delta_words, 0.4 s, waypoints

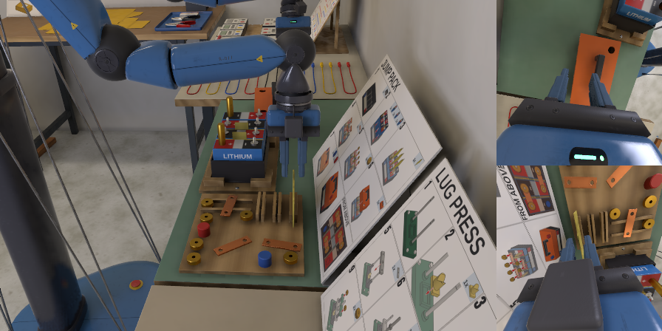R 68 461 761, -1 99 -15, -100 0 8, 21. L 110 410 1247, -1 91 -41, -100 0 3, 40. Base. Camera 570, -2 51 86, 100 4 0

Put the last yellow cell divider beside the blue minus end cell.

R down 16 away 1 tipaway 1 L right 0 tipaway 1 B500500500
